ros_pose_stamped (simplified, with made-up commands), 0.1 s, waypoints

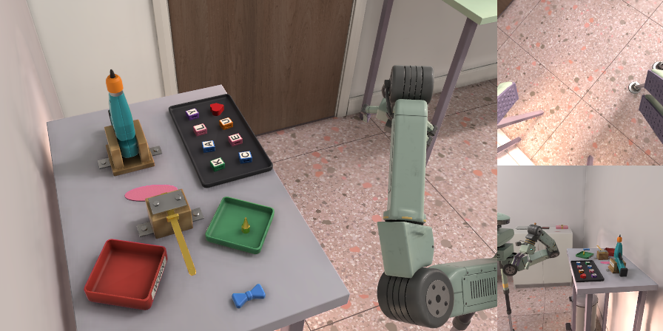R 411 -317 1003, -29 -45 -84, -73 67 -11, 120. Base. Camera 937 419 1696, -18 -70 -69, -97 24 1
pose: {position: {x: 0.4109, y: -0.3167, z: 1.0026}, orientation: {x: 0.372, y: -0.885, z: 0.159, w: 0.232}}
gripper: {position: 0.1200}
base: {forward: 0.0000, left: 0.0000, turn_left: 0.000}

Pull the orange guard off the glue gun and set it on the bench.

pose: {position: {x: 0.4110, y: -0.3167, z: 1.0375}, orientation: {x: 0.372, y: -0.885, z: 0.159, w: 0.232}}
